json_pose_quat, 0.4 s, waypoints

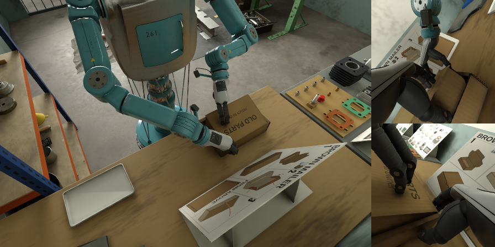R 601 3 51, -14 27 -95, 76 65 7, 51, tips 15 14 124, 21 80 126, 4 79 125. L 506 64 95, 31 1 -95, -86 42 -28, 66, tips 17 -5 125, 21 -86 125, 4 -84 125. Base. Camera 894 -292 722, -54 28 -80, 48 88 -3
{"right": {"position": [0.601, 0.003, 0.051], "rotation": [0.120, -0.408, -0.900, -0.093], "gripper": 0.051, "thumb": [0.015, 0.014, 0.124], "index": [0.021, 0.080, 0.126], "middle": [0.004, 0.079, 0.125]}, "left": {"position": [0.506, 0.064, 0.095], "rotation": [0.134, -0.532, 0.832, -0.082], "gripper": 0.066, "thumb": [0.017, -0.005, 0.125], "index": [0.021, -0.086, 0.125], "middle": [0.004, -0.084, 0.125]}, "base": [0.000, 0.000, 0.000]}

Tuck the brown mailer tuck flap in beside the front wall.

{"right": {"position": [0.601, 0.003, 0.050], "rotation": [0.120, -0.407, -0.901, -0.093], "gripper": 0.049, "index": [0.022, 0.077, 0.126], "middle": [0.004, 0.080, 0.126]}, "left": {"position": [0.503, 0.066, 0.093], "rotation": [0.126, -0.534, 0.833, -0.075], "gripper": 0.050, "thumb": [0.016, -0.007, 0.125], "index": [0.020, -0.085, 0.125], "middle": [0.004, -0.083, 0.125]}}
